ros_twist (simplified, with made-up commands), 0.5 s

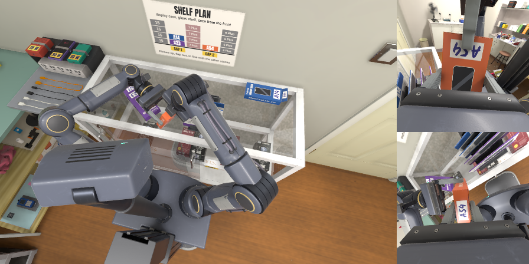R 310 -6 1367, 22 38 -90, -47 -77 -44, 33. L 328 24 1306, -47 -83 -31, -87 48 3, 92. Base. Camera -34 -187 1949, 43 11 -90, 23 -97 -1

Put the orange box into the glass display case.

right_twist: {linear: {x: 0.001, y: 0.000, z: -0.001}, angular: {x: 0.00, y: 0.00, z: 0.00}}
right_gripper: {position: 0.024}
left_twist: {linear: {x: 0.000, y: 0.001, z: 0.000}, angular: {x: 0.00, y: 0.00, z: 0.00}}
left_gripper: {position: 0.110}
cmd_vel: {linear: {x: 0.000, y: 0.000}, angular: {z: 0.000}}
